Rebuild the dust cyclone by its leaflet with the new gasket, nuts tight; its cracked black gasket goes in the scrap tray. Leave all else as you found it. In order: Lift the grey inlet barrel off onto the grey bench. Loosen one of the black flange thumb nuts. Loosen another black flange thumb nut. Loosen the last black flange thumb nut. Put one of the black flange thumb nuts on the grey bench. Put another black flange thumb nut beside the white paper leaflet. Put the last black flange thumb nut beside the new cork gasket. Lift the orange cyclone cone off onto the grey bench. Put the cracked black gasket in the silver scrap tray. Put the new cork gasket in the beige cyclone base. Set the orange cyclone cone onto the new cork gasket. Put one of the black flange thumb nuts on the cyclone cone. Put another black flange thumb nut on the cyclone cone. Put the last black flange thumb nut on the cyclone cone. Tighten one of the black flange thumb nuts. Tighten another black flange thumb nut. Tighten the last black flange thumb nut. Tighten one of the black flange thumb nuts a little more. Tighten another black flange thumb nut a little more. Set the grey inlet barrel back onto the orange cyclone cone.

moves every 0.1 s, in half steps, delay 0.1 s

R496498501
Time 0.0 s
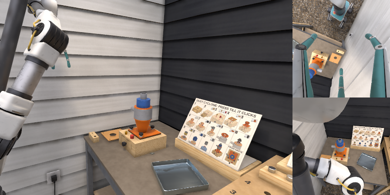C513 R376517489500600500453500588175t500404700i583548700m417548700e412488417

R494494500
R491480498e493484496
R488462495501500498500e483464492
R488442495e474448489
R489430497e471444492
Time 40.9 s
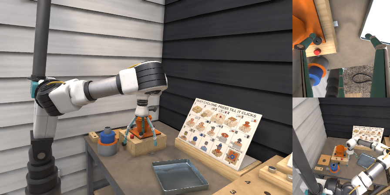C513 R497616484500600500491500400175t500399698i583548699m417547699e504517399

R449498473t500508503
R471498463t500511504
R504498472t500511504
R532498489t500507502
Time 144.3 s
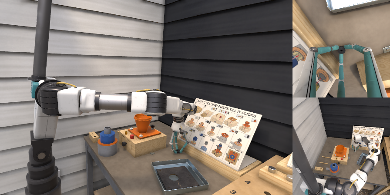C513 R556642504507600505409504542021t500484699i515508699m484509699e509546425

R469446492498494501500i488494495
R450432485498486501500e500458465
R423424478498472501500
R402420470498460501500
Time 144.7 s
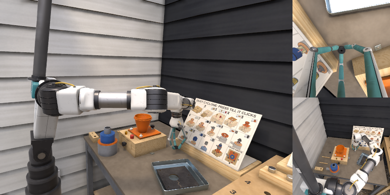C513 R553636504507600505408504540021t500484699i515509699m484509699e509542421

R386422466498446501500
R380424466499438502500
R374426468499434502500
R373428470499432502500
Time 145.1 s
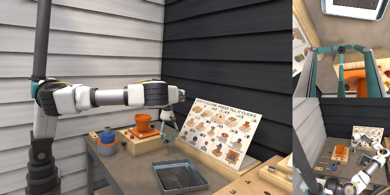C513 R535622498506600507401505512021t500484699i515509699m484509699e509534410

R370430481501432502500e490470457
R370436496501436502500
R374446519500442500500
R384458538500452500500
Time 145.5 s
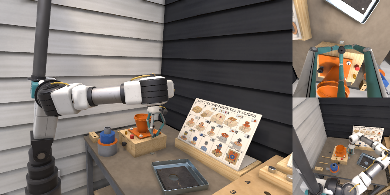C513 R515612496503600509403505476021t500484699i515509699m484509699e507529402

R402476549500466500500
R423490549499480502500
R447508538
R468518526
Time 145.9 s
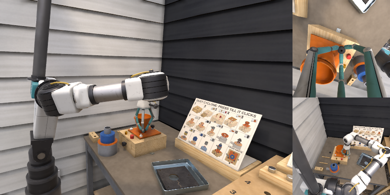C513 R501608502502600509409505459021t500484699i515509699m484509699e507526408

R483520513
R491518507t500508498i487495496m514491495
hold
hold
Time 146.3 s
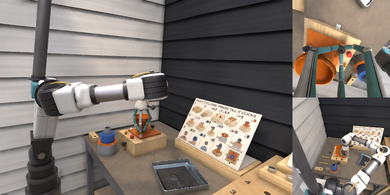C513 R497612506500600508409504458021t500484699i515509699m484509699e508527412

hold
hold
R500502500502500499500
R502504499
R502508499
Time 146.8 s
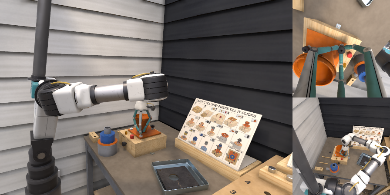C513 R497612506500600509409504458021t500484699i515509699m484509699e508528412

R500512500
R498512501
R498512501i488494496m515493494
hold
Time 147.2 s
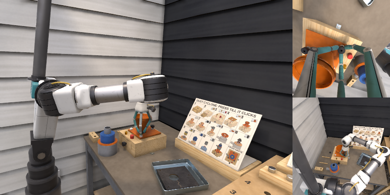C513 R498614506500600509409504458021t500484699i515509699m484509699e508529412

hold
R498500501
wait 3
Rt500506498i491495497m511494496
Rt500502499i497498499m504498499
Rt500499500i501500500m499500500
R498498501t500499500i501501500m499501500
R498490501t500498500i502501500m499501500
R496480501t500498500i502501500m498501500
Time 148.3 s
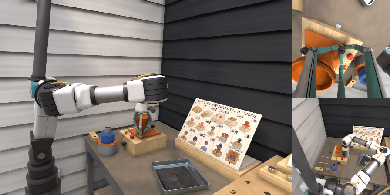C513 R498615506500600509409504458024t500483699i516510699m483510699e508529412

R495462497t500493500i505503500m495503500e496480493
R496446493t500488500i510506500m491505500
R495424483t500484501i514508501m487507500
R493404475498500501500t500484501i514508501m487507500
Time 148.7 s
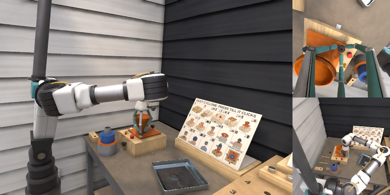C513 R498612506501600509409504458034t500477699i520512699m479512699e508527411

R490390478
R483384492496500501500i504502500
R471398529
R461418567495502504500e491458577
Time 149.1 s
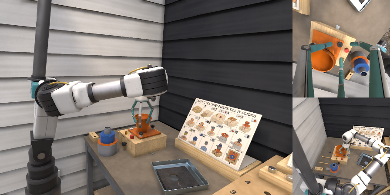C513 R497596502500600509409504458069t500459700i536521700m465520699e506521408

R450448602493502504500e490462615
R446470624493502504500
R443488633495502504500
R443500635495502504500
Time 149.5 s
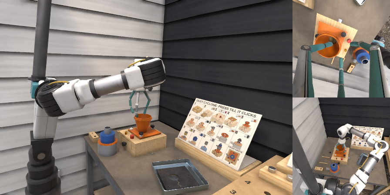C513 R490585515498600506409501459069t500459700i536521700m464520699e504514423

R445518633495502504500
R450540629495502504500
R460564620497502503500
R471586610497502503500
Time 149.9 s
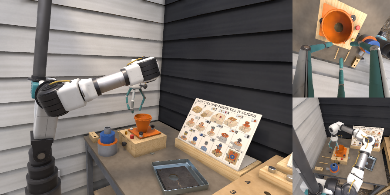C513 R482587535496600502409497460069t500459700i536521700m464520699e500514447

R483600601497502503500
R492610594497500503500
R499616590497500503500
R502618585
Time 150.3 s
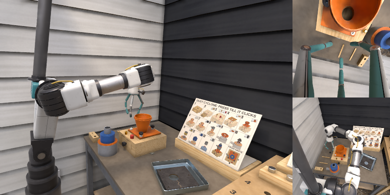C513 R479602552494600499408494461069t500459700i536521700m464520699e495524465

R506620577498502501500
R509622566498502501500
R512616551
R514604533
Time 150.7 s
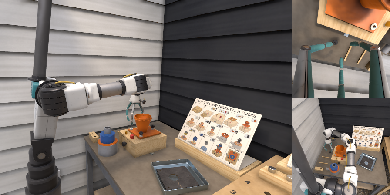C513 R480621565492600497408491461069t500459700i536521700m464520699e488537478

R512580519
R507558510
R503538503
R500526500
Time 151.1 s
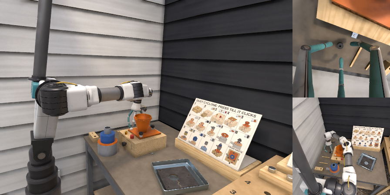C513 R483635569492600496408491461069t500459700i536521700m464520699e484546483

hold
hold
hold
hold
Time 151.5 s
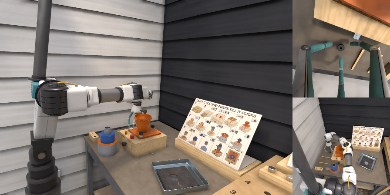C513 R483639569492600497408491461069t500459700i536521700m464520699e484548484

R498510499t500503500i497498500m502499500
R498520499t500509500i493496500m507496500
R498526499t500512500i489494500m510494500
R498522501t500513500i489494500m510494500
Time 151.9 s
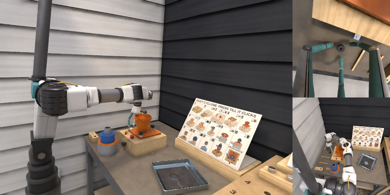C513 R483641569492600497408491461058t500465700i531518700m469518699e484549484

Rt500513500i489494500m510494500
R498504501t500513500i489494500m510494500
Rt500511500i489494500m510494500
Ri495497500m509495500
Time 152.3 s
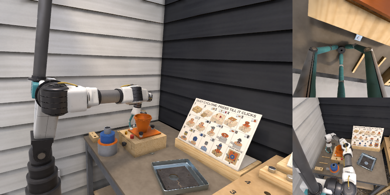C513 R483643569492600497408491461026t500483700i517510700m482510699e484551484

R498492499t500503499i497498499m502499499
R498486499t500506497i492495496m507496497
R496472499t500509496i488493495m510495495
R493460498500496500500t500508497i489493496
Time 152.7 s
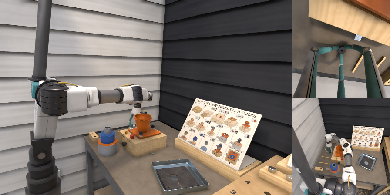C513 R483642569492600497408491461022t500485699i516509700m483509700e484551484

R486444496500480500500m510495497e501464496
R479434492502458499500
R475430484503434497500
R472432477505416496500
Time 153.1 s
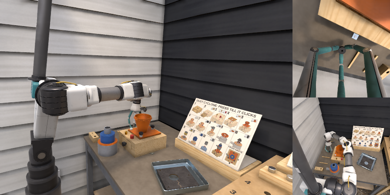C513 R481634568493600497414492450022t500485699i515510700m483509699e485545483

R477438469505406496500
R481444462503402497500
R482450459503400497500i488492496m511495497
R484454459501398498500i487492495
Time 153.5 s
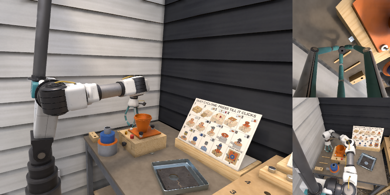C513 R478625564497600497448495415021t500486699i516510700m484508699e488538479

R488458458501398498500t500508498m511496496
R490460457501398498500i486492495m512496496
R492462457499398498500
R493466454499398496500
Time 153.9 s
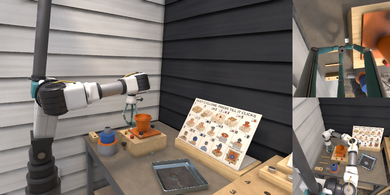C513 R477618557500600497501497400021t500486699i516509700m484508699e492533473

R494468452497398497500m512496496
R496468449497400497500m513496496
R497468447495400497500e521478457
R498470442495400497500t500509497i485491494e522476452
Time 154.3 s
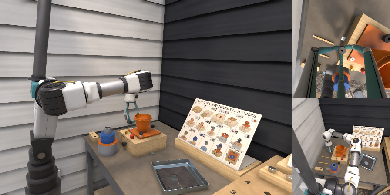C513 R476614549504600497553496415021t500486699i516509700m484509699e495530467

R501470437494402495500m513495496
R503472432494408495500i484491494m514495495
R508480433495424497500
R509490439496446499500
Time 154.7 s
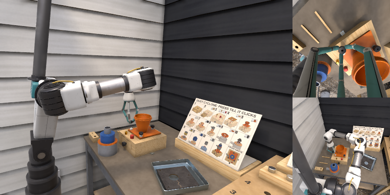C513 R477609540507600498588492453021t500486699i516510700m485509699e499526458

R511504453496468499500
R510516468
R508520483
R502518493m513496496
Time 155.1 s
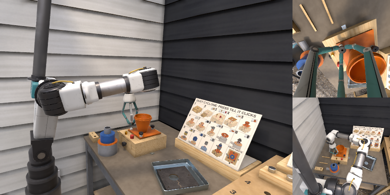C513 R479610532508600497595491470021t500486699i517510700m485509699e502525451

hold
hold
hold
hold
R494500500505500503500
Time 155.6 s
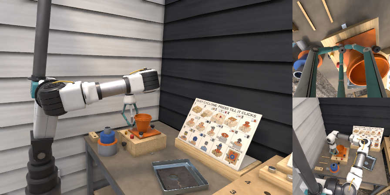C513 R480612532508600497595491471021t500486699i517510700m485509699e502527450

R491502498507500504500i482491493m513497496
R491506498
R494510500
R494512502
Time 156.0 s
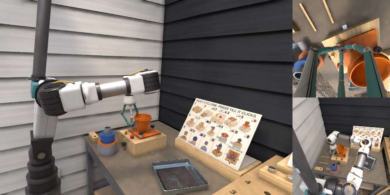C513 R479613531507600500595494470021t500486699i517510700m485509699e503528449

R496512501t501507498
hold
hold
R498500501
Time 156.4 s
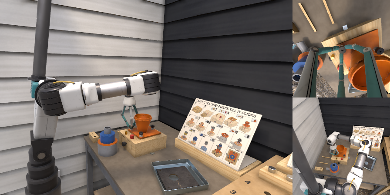C513 R479615532506600500595494470021t500486699i517510700m485509699e503529449

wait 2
Rt500503499i491495497m507498498
Rt500501500i500500501m501500500
Rt500499500i501501500m499501500
R498498501t500498500i501501500m499501500
R498490501t500498500i501501499m498501500
R496478501t500497500i502501500m498501500
R492460500t500490500i506503499m493504500
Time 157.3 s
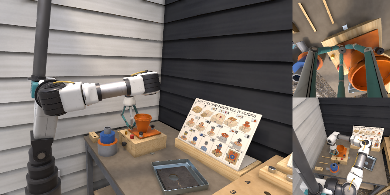C513 R479615532506600500595494470026t500484699i519511700m483511699e503529449

R484446501t500484500i511506499m488507500
R461430503t500482501i514507500m485508501
R435420506500502500500t500482500i515508500m484509500
R413420510500514500500t500483500i515508500m484509500
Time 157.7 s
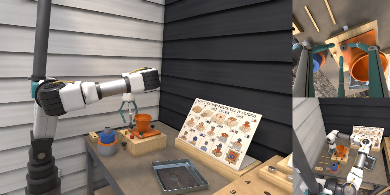C513 R476606532506600501595494470060t500464700i532518700m468519700e503525449

R403428511502530501500t500483500i515509500m484509500e474452532
R418446511502556501500t500483500i515509500m485508500e475458530
R436464510505576503500t500484500i515509500m485508500e479466523
R453478511505588503500t500484500i514508500m485508500e484476517
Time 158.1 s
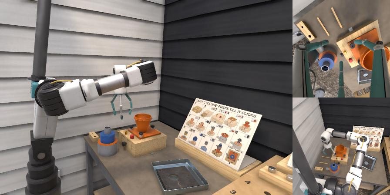C513 R463595534506600501588495453106t500441699i551530700m448530700e499518454

R465488510505590503500t500484500i514508500m485509500e486482517
R472492510503586503500t500483500i515508500m485509500e487484514
R476496511503580503500t500483500i515509500m486509500
R481498512503572503500t500484500i515509500m486508500
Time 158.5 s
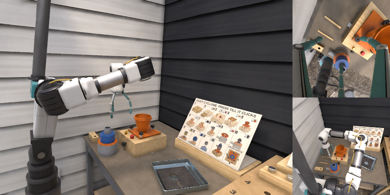C513 R457594535505600501562497421145t500422700i568539700m430540700e496514457

R482500511502566501500t500489500i509505500
R486502510502562501500m497501500
R490504509502560501500
R492506509502560501500
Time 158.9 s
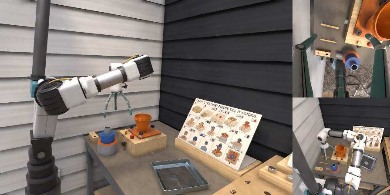C513 R455594537504600500524499403175t500405700i583548700m417548700e494512459

R493508510502562501500
R493512510502566501500
R495512512502572501500
R497514511502580501500
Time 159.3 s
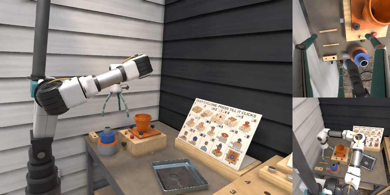C513 R454596538503600500490501401175t500404700i583548700m417547700e493512460

R499516513502590501500
R502520514502596501500
R504522513502600501500e490490507
R504522513502602501500e491488507
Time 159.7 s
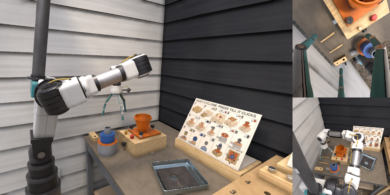C513 R454598540502600500445501417175t500404700i583548700m417547700e492511462

R505522511502604501500e491490507
R506522513501604502500e494496508
R507524510501604502500e492494509
R508526512501604502500
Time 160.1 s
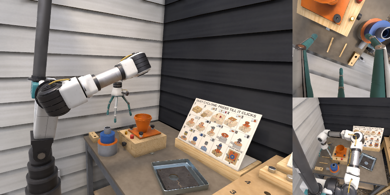C513 R456602542501600500409501459175t500404700i583547700m417547700e491509463

R507530510501602502500
R507534510501594502500
R507540510501580502500
R504542507500556500500
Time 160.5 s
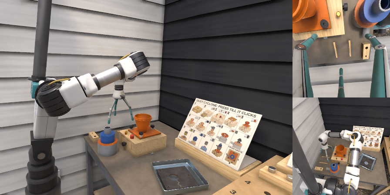C513 R457607544500600500401500511175t500404700i583547700m417547700e489509465

R502540506
R501532502
R498522501
hold
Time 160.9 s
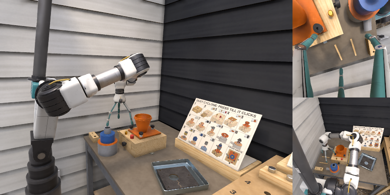C513 R458614545500600500404500529175t500404700i583547700m417547700e489511467

R496506499
hold
hold
hold
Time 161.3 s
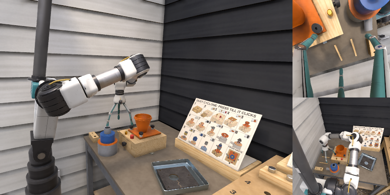C513 R458615545500600500404500530175t500404700i583547700m417547700e489511467

hold
R514498490
R525498478
R515498466
R494498458
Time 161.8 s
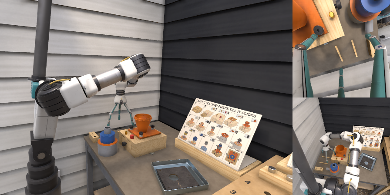C513 R460615543500600500404500529175t500404700i583547700m417547700e490511466

R474498451
R462500447
R453498461t500507503
R452498487t500511504
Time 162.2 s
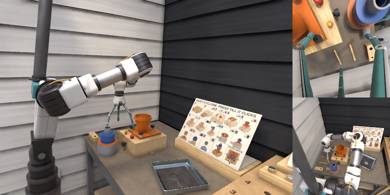C513 R458615535501600500404500529175t500397697i583547700m417547700e492510461

R474500518t500511504
R500500537t500503501
R520498548t500498500
R533498555t500497499
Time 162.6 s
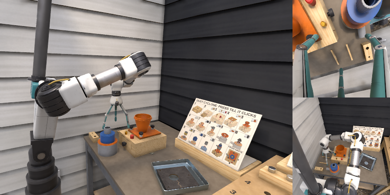C513 R454615536500600499405501531174t500411702i583547700m417547700e491509463

R545502541t500490497
R546502514t500487495
R526500482t500485495
R497498461t500489496
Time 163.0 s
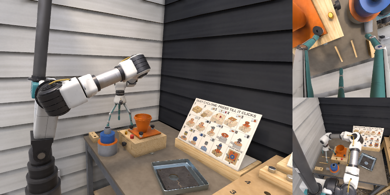C513 R460615543500600499404500530175t500406700i583547700m417547700e490512465

R475498451t500496499
R463498450t500502501
R455498465t500507502
R455498488t500510503e488486510
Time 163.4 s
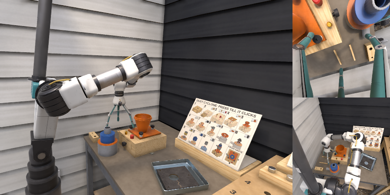C513 R458615535500600500404500529175t500396696i583547700m417547700e492510461

R476498517t500509503e487496520
R502498537t500505502e493508521
R520498548t500501501
R533498555t500498500
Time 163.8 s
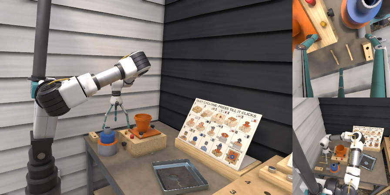C513 R454615536500600499405501531175t500409701i583547700m417547700e490508463

R544502544t500492498
R546502516t500487496
R526500482t500485495
R499498461t500489496
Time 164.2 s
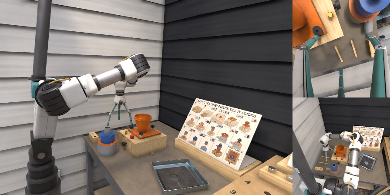C513 R460615543500600499404500530175t500407701i583547700m417547700e490511466

R475498449t500497499
R462498448t500502500
R455498465t500507502
R455498488t500510503
